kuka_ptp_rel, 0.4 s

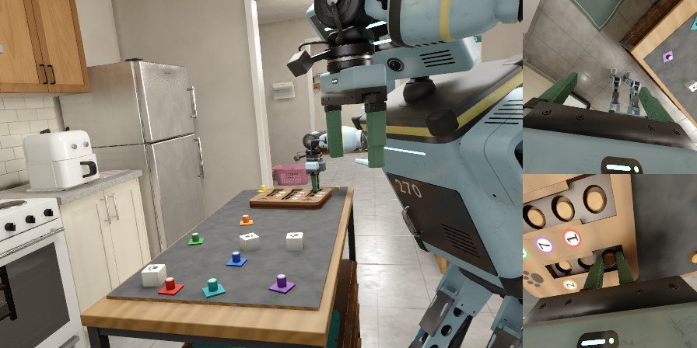R joints 128 132 -98 92 -98 91 -1, 85 -738 891, 0 0 -100, -63 -78 0, 23. L joints -7 132 62 104 128 -98 50, 421 264 1188, 0 0 -100, 0 -100 0, 110. Torso joints 408. Base. Camera 691 778 1275, -23 -96 -18, -96 25 -10

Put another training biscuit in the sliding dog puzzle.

R: PTP_REL {A1 0.00, A2 -0.12, A3 -0.60, A4 -0.24, A5 0.03, A6 -0.59, A7 -0.06}
R: GRIP(38.0)
